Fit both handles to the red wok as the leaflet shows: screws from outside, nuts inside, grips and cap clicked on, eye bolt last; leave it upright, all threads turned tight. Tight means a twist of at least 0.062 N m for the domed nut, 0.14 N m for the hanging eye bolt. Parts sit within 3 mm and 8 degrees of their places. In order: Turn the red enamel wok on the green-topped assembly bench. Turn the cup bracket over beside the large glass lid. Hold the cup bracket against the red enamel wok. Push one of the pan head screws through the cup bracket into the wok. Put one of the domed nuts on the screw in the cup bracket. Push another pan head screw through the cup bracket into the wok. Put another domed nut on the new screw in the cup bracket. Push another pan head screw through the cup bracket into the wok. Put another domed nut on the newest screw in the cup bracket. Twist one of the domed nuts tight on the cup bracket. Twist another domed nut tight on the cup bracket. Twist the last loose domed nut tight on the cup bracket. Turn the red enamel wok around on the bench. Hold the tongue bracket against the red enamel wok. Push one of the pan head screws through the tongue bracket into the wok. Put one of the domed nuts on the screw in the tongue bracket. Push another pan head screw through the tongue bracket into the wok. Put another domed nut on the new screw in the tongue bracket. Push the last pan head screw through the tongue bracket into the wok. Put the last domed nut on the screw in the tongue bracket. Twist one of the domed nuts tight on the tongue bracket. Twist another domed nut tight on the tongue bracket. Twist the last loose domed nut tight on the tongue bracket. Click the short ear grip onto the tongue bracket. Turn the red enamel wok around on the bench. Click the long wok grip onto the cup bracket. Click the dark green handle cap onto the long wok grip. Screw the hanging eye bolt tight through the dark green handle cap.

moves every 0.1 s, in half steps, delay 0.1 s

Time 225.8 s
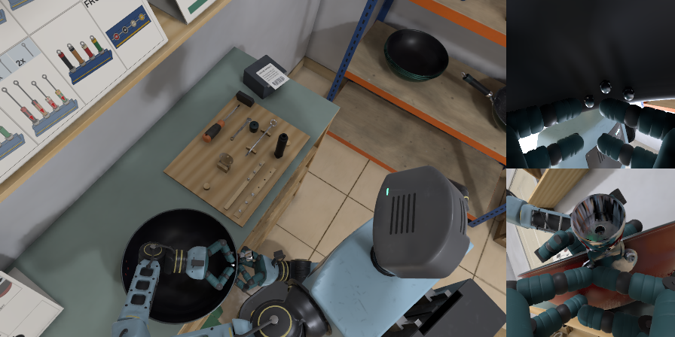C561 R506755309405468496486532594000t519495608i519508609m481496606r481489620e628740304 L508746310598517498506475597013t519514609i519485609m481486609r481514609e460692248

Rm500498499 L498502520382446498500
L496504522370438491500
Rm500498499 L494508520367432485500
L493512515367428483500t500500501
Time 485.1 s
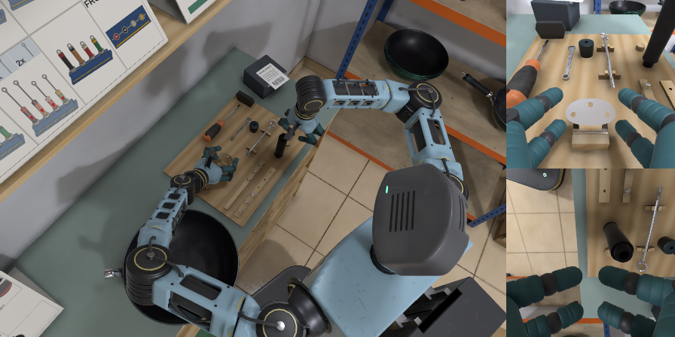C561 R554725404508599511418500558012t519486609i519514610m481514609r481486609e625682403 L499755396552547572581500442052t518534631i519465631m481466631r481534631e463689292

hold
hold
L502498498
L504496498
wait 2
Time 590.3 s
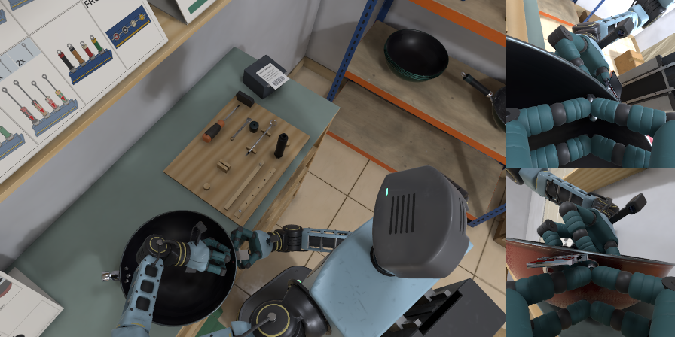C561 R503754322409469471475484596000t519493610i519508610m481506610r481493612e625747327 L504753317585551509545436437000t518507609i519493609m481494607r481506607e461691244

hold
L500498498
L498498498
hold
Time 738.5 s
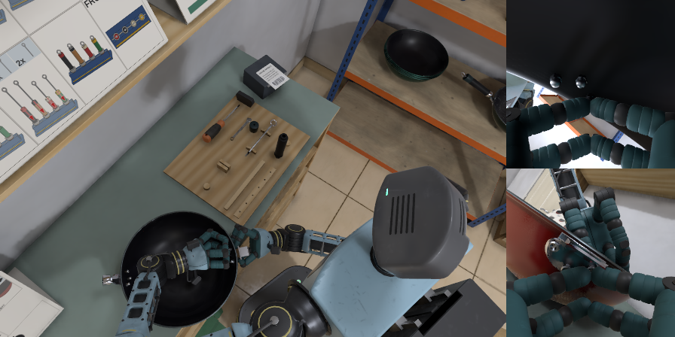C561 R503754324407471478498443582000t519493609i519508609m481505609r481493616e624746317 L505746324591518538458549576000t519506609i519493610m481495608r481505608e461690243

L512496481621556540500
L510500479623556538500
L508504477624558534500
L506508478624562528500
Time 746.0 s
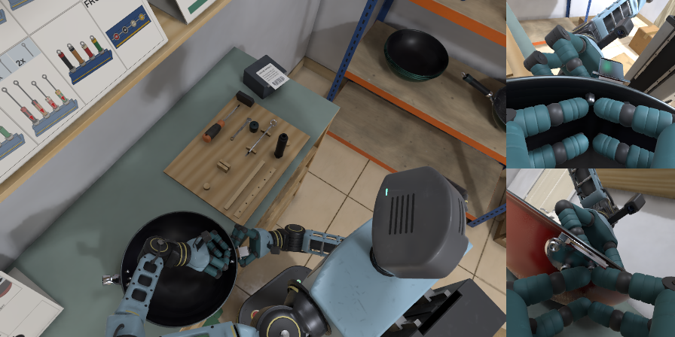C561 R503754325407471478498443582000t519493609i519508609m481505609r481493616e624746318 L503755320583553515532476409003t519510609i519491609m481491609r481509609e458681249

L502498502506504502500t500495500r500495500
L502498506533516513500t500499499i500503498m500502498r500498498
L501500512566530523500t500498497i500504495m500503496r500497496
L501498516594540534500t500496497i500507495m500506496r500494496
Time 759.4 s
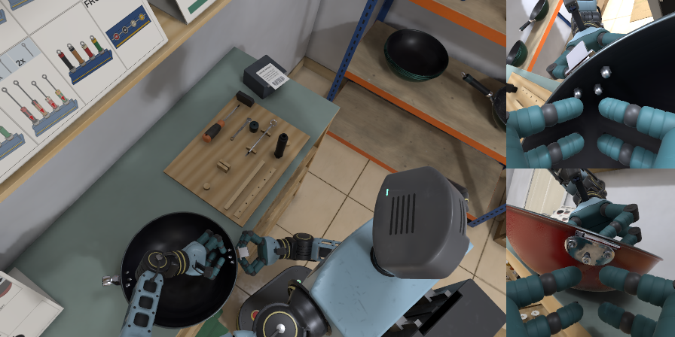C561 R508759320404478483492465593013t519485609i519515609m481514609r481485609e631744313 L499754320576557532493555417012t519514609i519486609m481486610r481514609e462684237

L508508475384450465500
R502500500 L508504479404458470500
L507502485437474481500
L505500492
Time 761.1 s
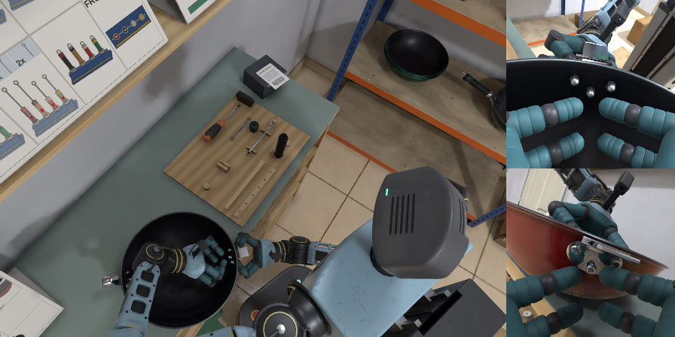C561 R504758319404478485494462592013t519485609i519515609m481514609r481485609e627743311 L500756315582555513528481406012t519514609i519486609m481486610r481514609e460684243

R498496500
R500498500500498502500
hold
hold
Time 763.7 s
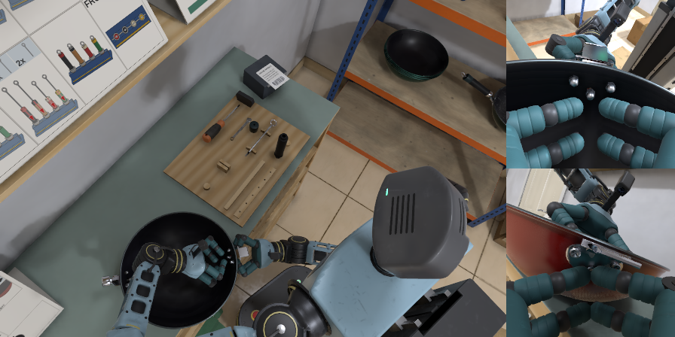C561 R503757319404477484494462592000t519493609i519508609m481506609r481494609e627744311 L500756315582555513528481406012t519514609i519486609m481486610r481514609e460684243

Rr500502500
Rr500502500
Rm500497498r500502500
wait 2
L506502498498502500500e497496508
Re502502506 L510506499496502500500e495496516
L512508501496502500500
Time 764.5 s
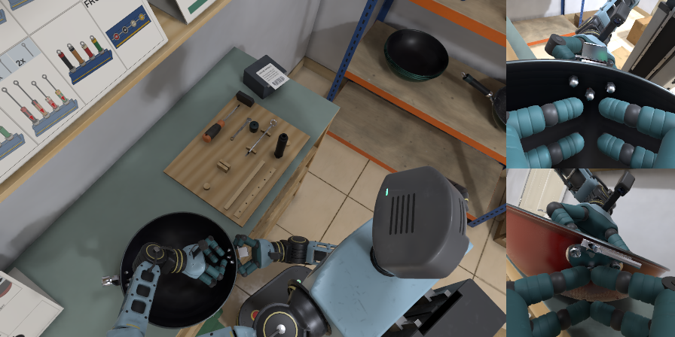C561 R503757319404477484494462592000t519493609i519508609m481506611r481493612e627744311 L500756315583555513528480406012t519514609i519486609m481486610r481514609e460684244

L514508501
hold
L508502501
hold
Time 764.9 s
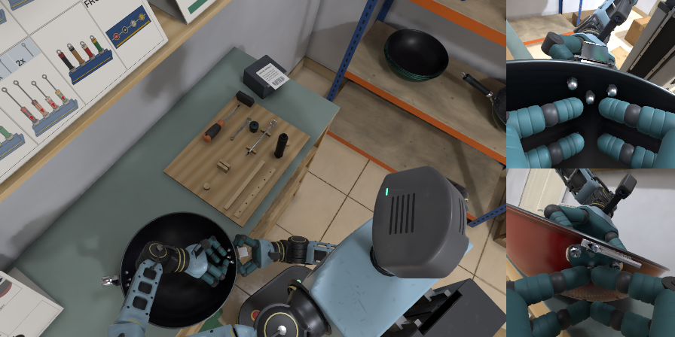C561 R503757319404477484494462592000t519493609i519508609m481506611r481493612e627744312 L502757315583555511527479406012t519514609i519486609m481486610r481514609e460684246

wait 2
Lt500495500i500505500m500506499r500495500
L504498500
Lt500495500i500505500m500505500r500495500
Lt500495500i500505500m500505500r500495500
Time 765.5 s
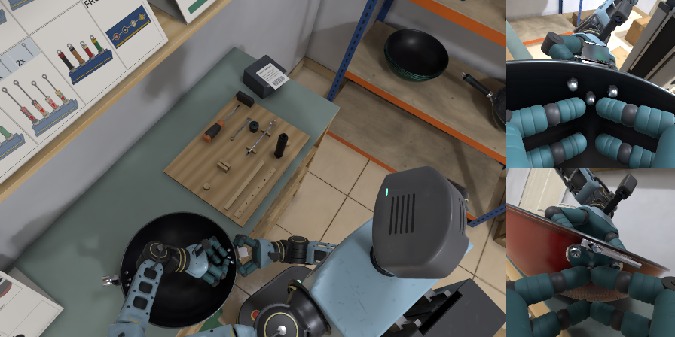C561 R503757319404477484494462592000t519493609i519508609m481506611r481493612e627744312 L502758315583555511527479406005t519511609i519489609m481490609r481511609e459684246

Lt500495500i500505500m500505500r500495500
L502498500508502503500t500500499i500501500m500501500r500499500
L502498506545512510500t500499498i500503497m500503497r500497497
L501500512589522521500
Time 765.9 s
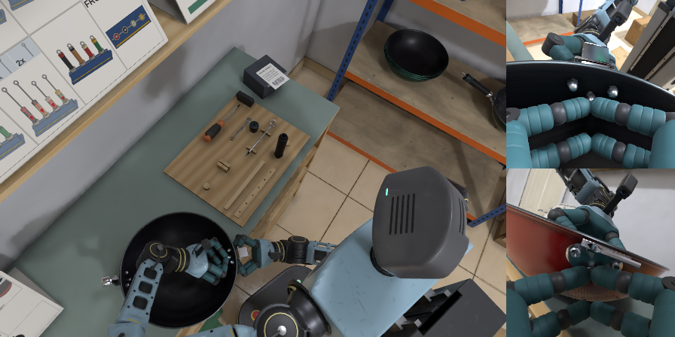C561 R503757319404477484494462592000t519493609i519508609m481506611r481493612e627744312 L502757315583555512527479406000t519507610i519492610m481494610r481507610e459684246

L501496518624530526500t500496498i500505497m500505497r500495497
L500494520640536527500m500505497r500495497
L503490518642544528500i500506497
L505486518638550529500t500496498i500507496m500505497r500494497
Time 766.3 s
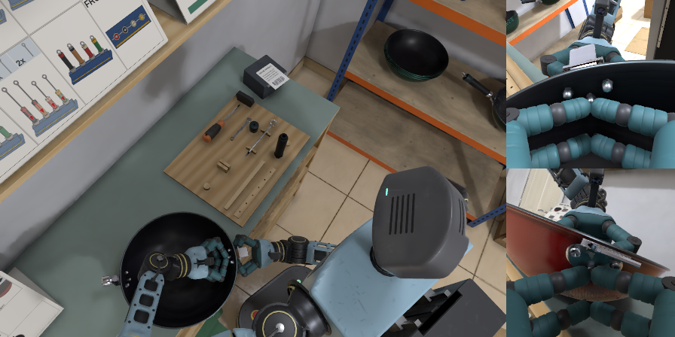C561 R503757319404477484494462592000t519493609i519508609m481506611r481493612e627744312 L502757318580554528516526405000t519507608i519492609m481494608r481506608e462685238

L507484517636552531500t500495497i500508495m500506496r500494496
L509480513636554531500
L509478509636556531500i500509494m500507495r500493495
L512478505636556531500
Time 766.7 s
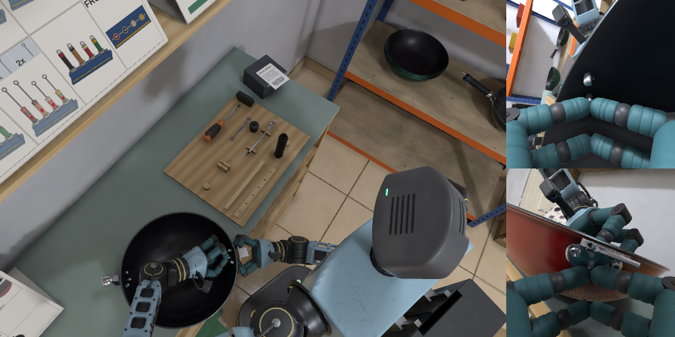C561 R503757319404477484494462592000t519493609i519508610m481506611r481493612e627744312 L502754321583537542482589459000t519507609i519492609m481495608r481506609e462687238

L512478499634556531500t500494496i500510492m500508494r500492494e491518533
L512480495634556531500e491516533
L513482489634554531500t500493495i500511491m500509493r500491493e494516530
L513484485634552533500e496514520
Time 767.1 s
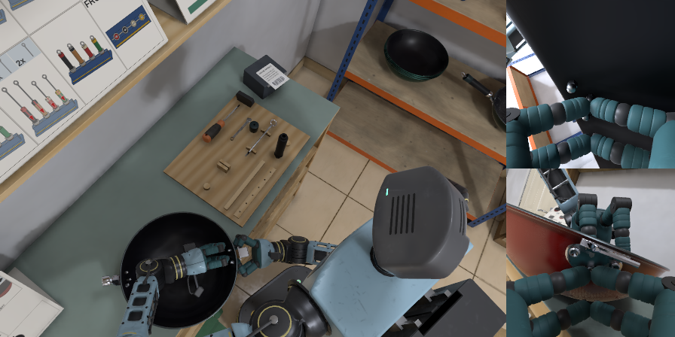C561 R503757319404477484494462592000t519493609i519508610m481506611r481493612e627744312 L504751321590523537465590527000t519507609i519492610m481495608r481506609e461690243

L514488481634546535500t500492494i500512490m500510492r500490492e499508508
L512490479635540537500
L510496477638536535500i500513489m500511491r500489491
L508500477638534533500t500491493i500514488m500511490r500488490
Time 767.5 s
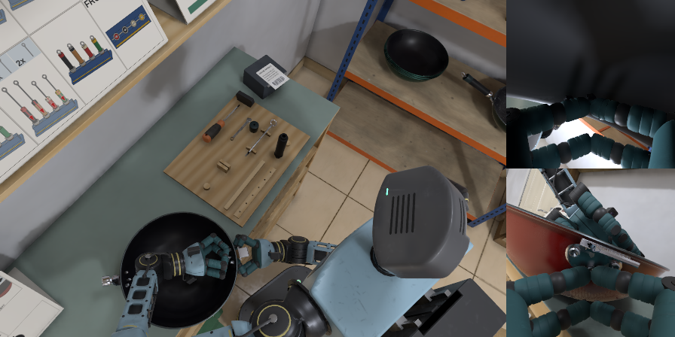C561 R504757319404477484494462592000t519493609i519508610m481506611r481493612e627744312 L505749319595517526469538587000t519507609i519492610m481495608r481506608e461692245

L506504476638536529500
L506508478638540525500i500515487m500512489r500488489
L504514480636546525500
L501516484634552527500t500490491i500515486m500513488r500487488
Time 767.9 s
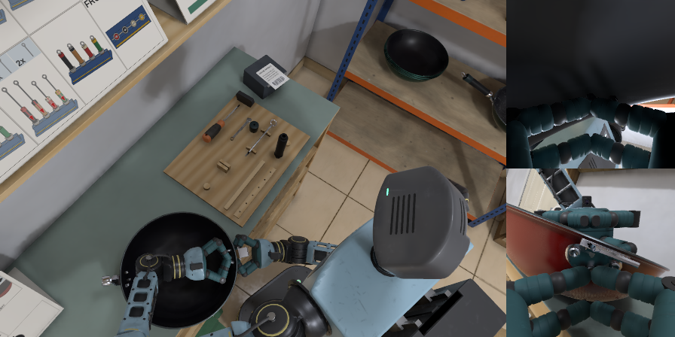C561 R503757319404477484494462592000t519493609i519508610m481506611r481493612e627744312 L506749315597517519491453588000t519507609i519493609m481495608r481505608e462693244

L499518488634556529500e496512524
L497520492634558531500e496508520
L496522496634558531500e497504516
L494522500634558531500e497498508
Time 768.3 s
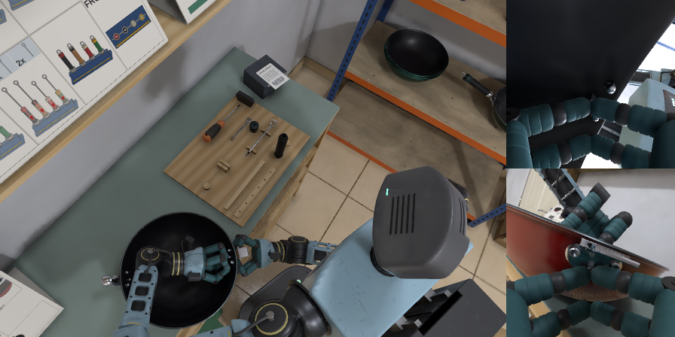C561 R503757319404477484494462592000t519493609i519508610m481506611r481493612e627744312 L506752312597524505521407531000t519507609i519493609m481495608r481505608e461695247

L494520505634558531500
L493518509626554530500
L497512508593540522500
hold
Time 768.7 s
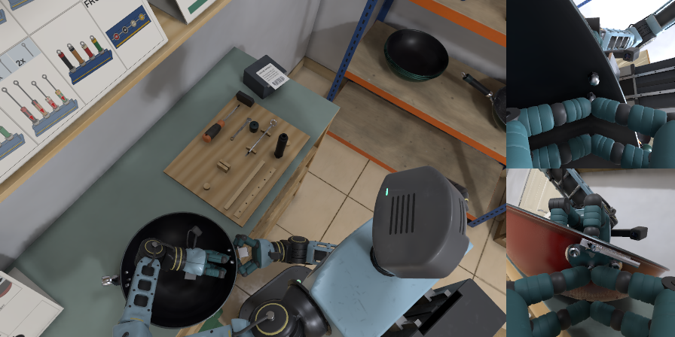C561 R503757319404477484494462592000t519493609i519508610m481506611r481493612e627744312 L504755312593538499534414462000t519507609i519493609m481495608r481505608e461695247

hold
hold
hold
hold
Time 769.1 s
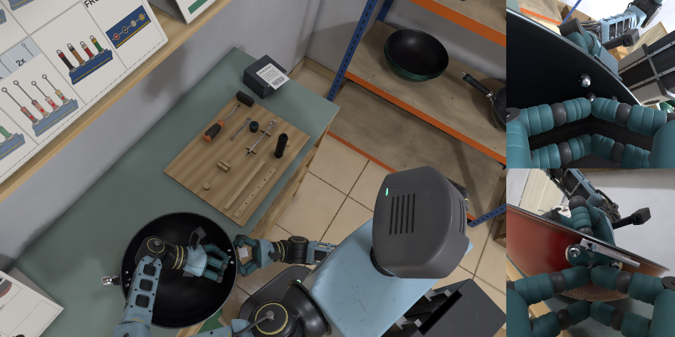C561 R503757319404477484494462592000t519493610i519508609m481506611r481493612e627744312 L504756313590545499533433433000t519507609i519493609m481495608r481505608e461695247

Lt500494496i500508495m500507495r500493495
Lt500501500i500500501m500501500r500501500
Lt500502500i500498500m500498500r500502500
Lt500505500i500495500m500496500r500504500
Lt500507500i500492500m500493499r500506499
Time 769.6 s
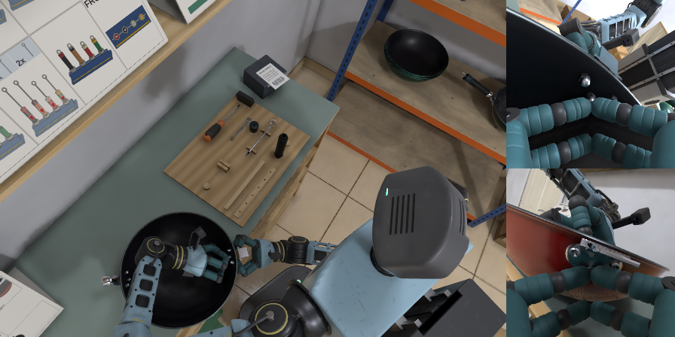C561 R503757319404477484494462592000t519493610i519508609m481506611r481493612e627744312 L504756313590545499533433433000t519508609i519493609m481494609r481507609e461695247

Lt500506500i500493500m500493500r500505500
Lt500503500i500497500r500504500
hold
hold
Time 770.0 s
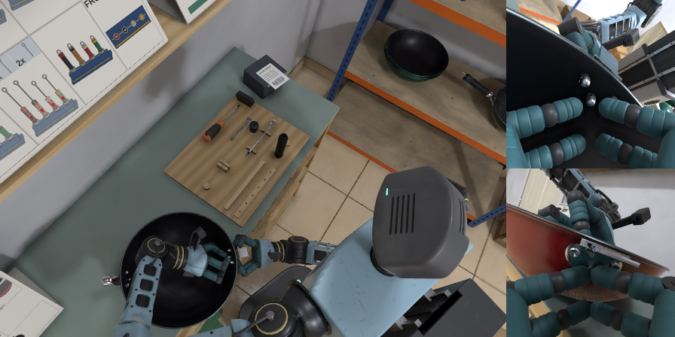C561 R503757319404477484494462592000t519493610i519508609m481506611r481493612e627744312 L504756313590545499533433433013t519514609i519485609m481487609r481513609e461695247

hold
L502496498478490496500
L502490494441474487500
L505482490403460478500
L507478491380450472500
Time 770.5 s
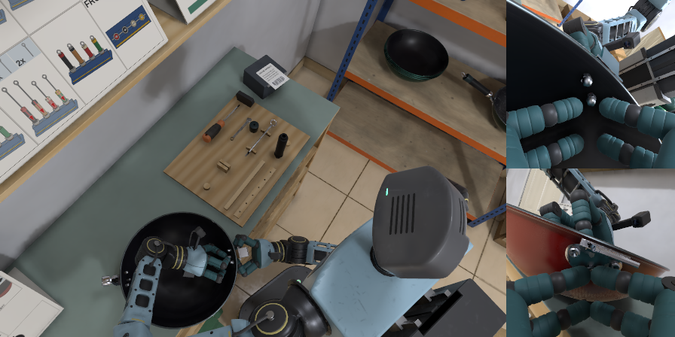C561 R503757319404477484494462592000t519493610i519508609m481506611r481493612e627744312 L504756313591543499534426442012t519514609i519486609m481486609r481514609e461695247

L510478495370446469500
L510478499368444469500
L510478505366444469500e501492490
L509478509366444469500e501488484
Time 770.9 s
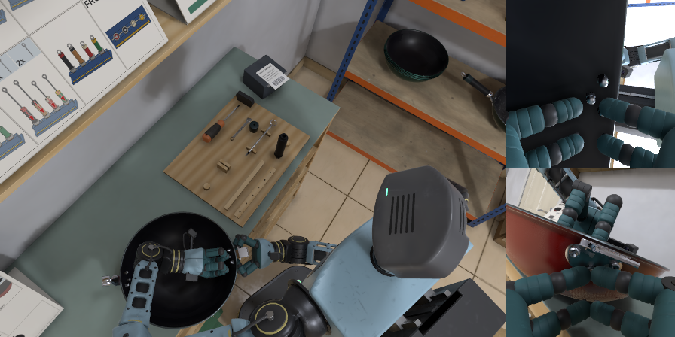C561 R503757319404477484494462592000t519493610i519508609m481506611r481493612e627744312 L505753312596529501529404502012t519514609i519486609m481486609r481514609e461696247

L507480513366446471500e501484482
L505484514366448473500e501482482
L503486518364454475500
L500490522362460475500
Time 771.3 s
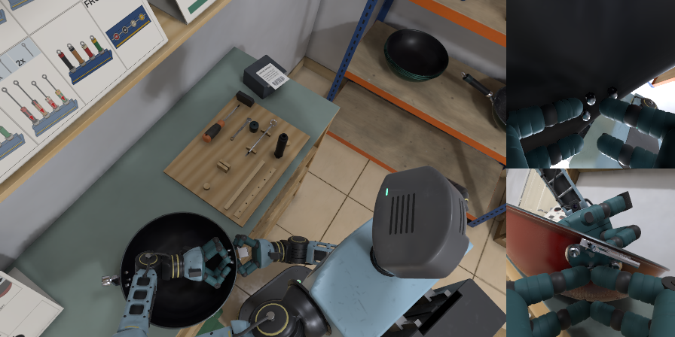C561 R503757319404477484494462592000t519493610i519508609m481506611r481493612e627744312 L506749314597518516498438578012t519514609i519486609m481486609r481514609e461694244

L500494524362464471500
L498500524362466469500
L496504522364464465500
L494508520367458463500
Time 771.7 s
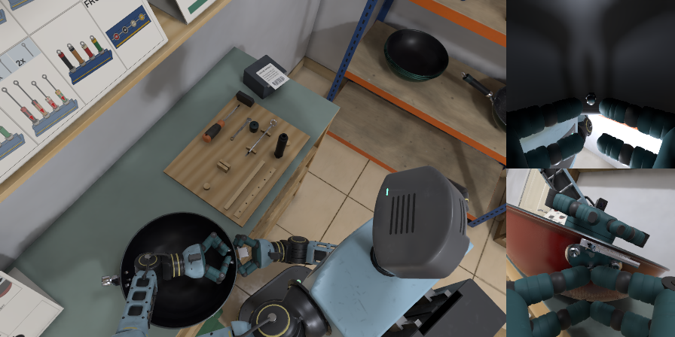C561 R503757319404477484494462592000t519493610i519508609m481506611r481493612e627744312 L505748318596518523474511596012t519514609i519486609m481486609r481514609e461692244

L493512515367452463500
L493516511366448465500
L493518507366446467500
L492518503366444469500
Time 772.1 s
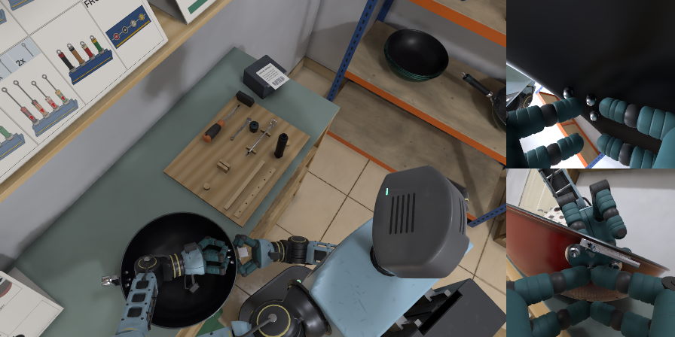C561 R503757319404477484494462592000t519493610i519508609m481506611r481493612e627744312 L504750321592519533465577554012t519514609i519486609m481486609r481514609e461691243

L494518500366444471500
L494520496366442471500
L497518492368442469500
L497518488368442469500e501478486
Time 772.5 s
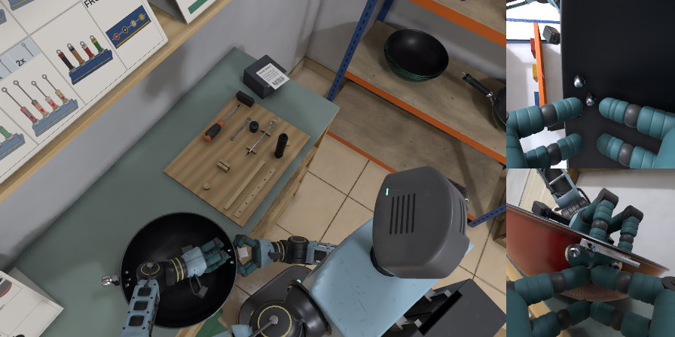C561 R503757319404477484494462592000t519493610i519508609m481506611r481493612e627744312 L502753321585533542475594476012t519514609i519486609m481486609r481514609e462688239

L499514484364446471500
L503512482360450473500
L506508480356456474500
L508506479354460472500
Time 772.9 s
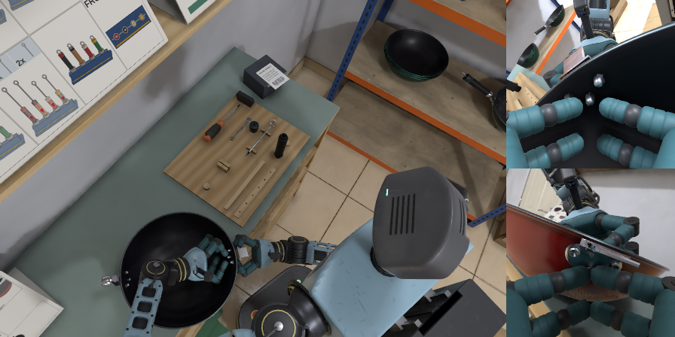C561 R503757319404477484494462592000t519493610i519508609m481506611r481493612e627744312 L502757319580549536506553415012t519514609i519486609m481486609r481514609e463685237

L507502483376470476500
L505502488419482485500
L504498494460492493500
hold
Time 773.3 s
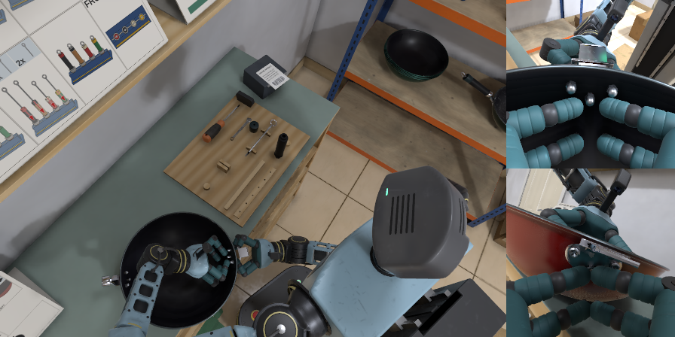C561 R503757319404477484494462592000t519493610i519508609m481506611r481493612e627744312 L502758315583555513526484405012t519514609i519486609m481486609r481514609e460684245

L504498498
hold
Lt500495500i500505500m500505500r500495500
hold
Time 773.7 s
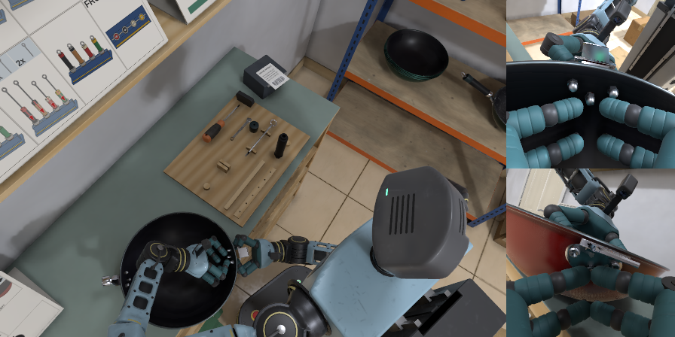C561 R503757319404477484494462592000t519493610i519508609m481506611r481493612e627744312 L503758315583555511526478406012t519514609i519486609m481486609r481514609e459684246

L502498500500498502500t500495500i500505500
Lt500495500i500505500m500505500r500495500
Lt500495500i500505500m500505500r500495500
L502500498500500500500t500495500m500505500
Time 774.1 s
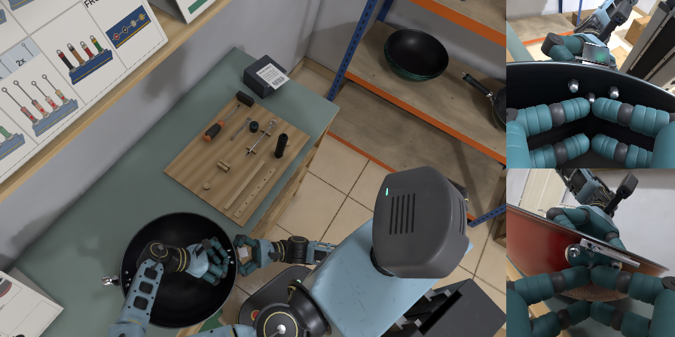C561 R503757319404477484494462592000t519493610i519508609m481506611r481493612e627744312 L502757315583555511527479406000t519508609i519492609m481492609r481508609e460684246

L504500500508502501500t500498498i500503497m500503498r500497498
L504500506545512510500i500504496m500502497r500498497
L503500514591522521500t500498496i500505495m500503496r500497496
L501496518624530526500t500495497i500508495m500506496r500494496
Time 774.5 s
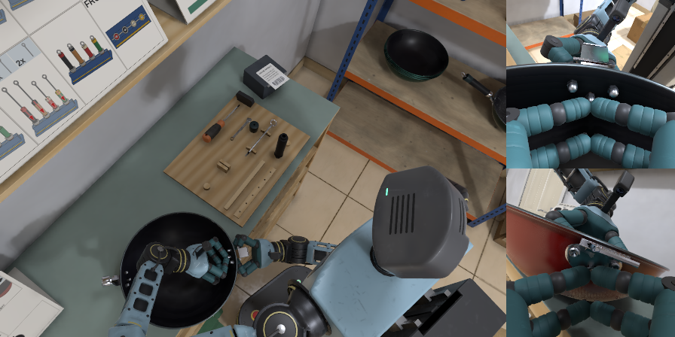C561 R503757319404477484494462592000t519493610i519508609m481506611r481493612e627744312 L502758316582555515525490404000t519507609i519492609m481494609r481506608e460684245

L501494518640536527500
L503490518642542528500
L505488518638548529500t500495497i500508495m500506496r500494496
L507484517636552531500t500494496i500509494m500507495r500493495
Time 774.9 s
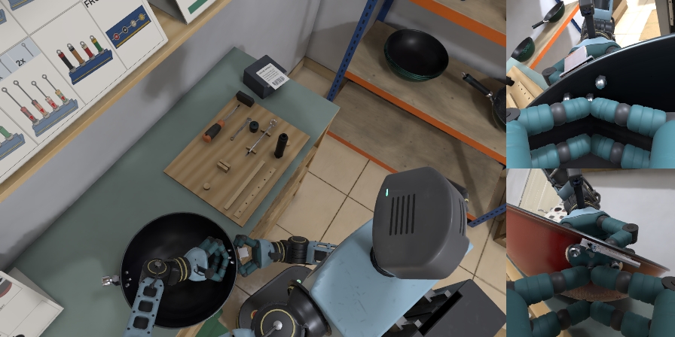C561 R503757319404477484494462592000t519493609i519508609m481506611r481493612e627744312 L502757319580548536506554416000t519507609i519493609m481494608r481506608e463686237

L509482515634554533500
L509478509636556533500i500511493m500508494r500492494e492516527
L512478505636556531500
L512478499636556531500t500493495i500512491m500509493r500491493
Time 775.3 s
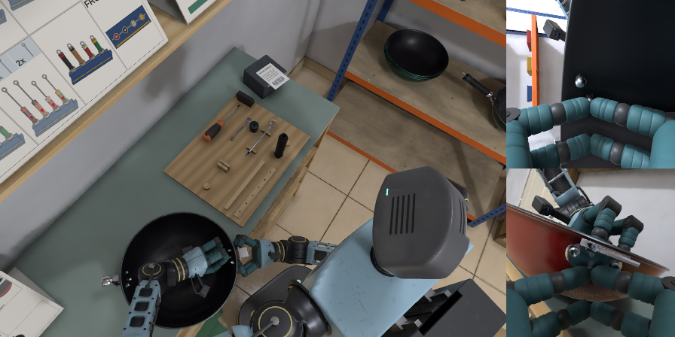C561 R504757319404477484494462592000t519493609i519508610m481506611r481493612e627744312 L503753321586531542472595487000t519507609i519493609m481495608r481505608e462688239

L514480495634556531500
L515482489634554533500t500492494i500513490m500510492r500490492
L513484485634554535500
L513488483633548537500i500514488m500511491r500489491
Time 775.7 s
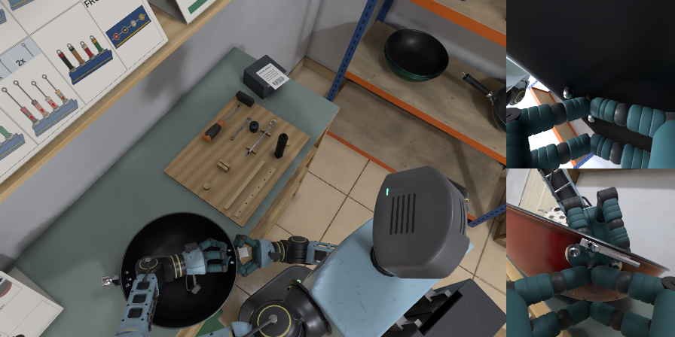C561 R504757319404477484494462592000t519493609i519508610m481506611r481493612e627744312 L505750320593519532464570562000t519507609i519493610m481495608r481505608e461691243

L512492479635542537500
L512496477636536535500t500491493i500515487m500512490r500488490e503502492
L510500477638534531500e503502492
L508506477638536529500t500490492i500516486m500513489r500487489e500502500
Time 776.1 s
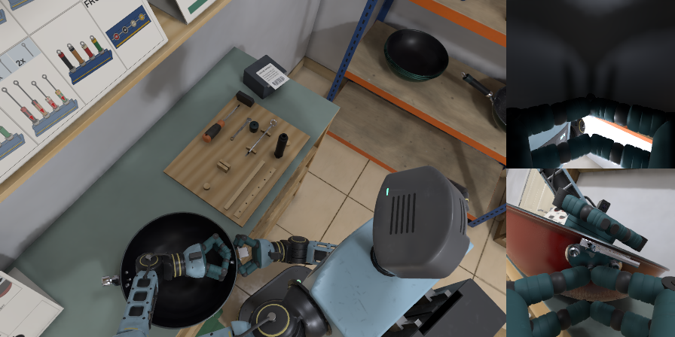C561 R503757319404477484494462592000t519493609i519508610m481506611r481493612e627744312 L506748317596518523476500597000t519507609i519493610m481495608r481505608e461693244

L506510478638542525500
L504514480636548525500
L501516482634554527500
L499520486634556529500
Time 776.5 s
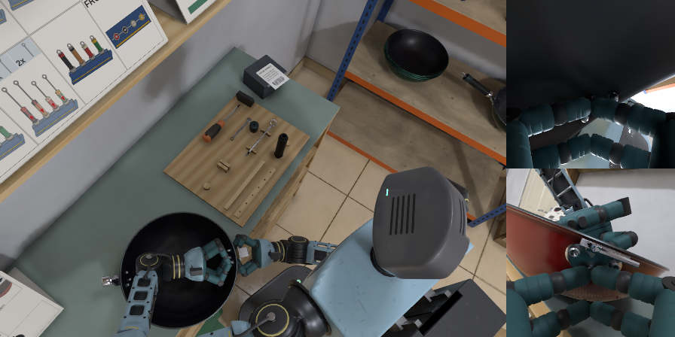C561 R503757319404477484494462592000t519493609i519508610m481506611r481493612e627744312 L506750313597518515502430572000t519507609i519493609m481495608r481505608e461694244

L497520490634556531500
L496522496634558531500
L496522500634558533500
L496520506632558533500
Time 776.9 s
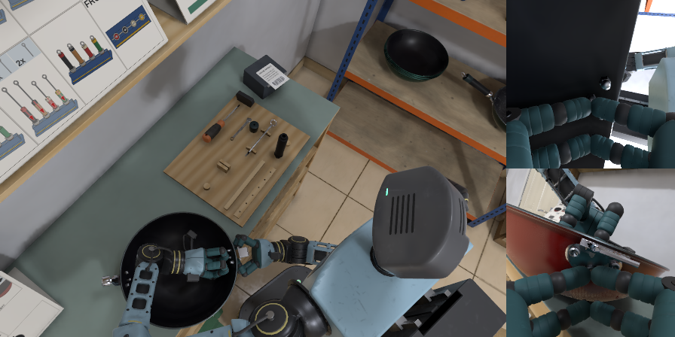C561 R503757319404477484494462592000t519493609i519508610m481506611r481493612e627744312 L505753312596527503527404511000t519507610i519493609m481495608r481505608e461696247

L495518508626554530500e498490498
L498512506593540522500e498490498
L500508504e498492500
L502504500520510506500
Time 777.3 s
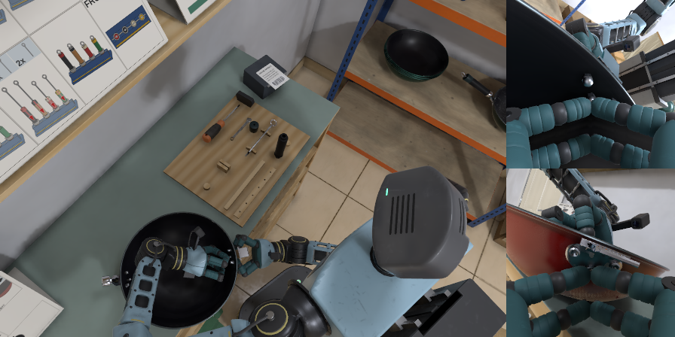C561 R504757319404477484494462592000t519493610i519508609m481506611r481493612e627744312 L504756313590543500534430437000t519507610i519493609m481495608r481505608e461695247

hold
hold
hold
Lt500494496i500509494m500507495r500493495
Lt500499500i500500501m500501500r500501500
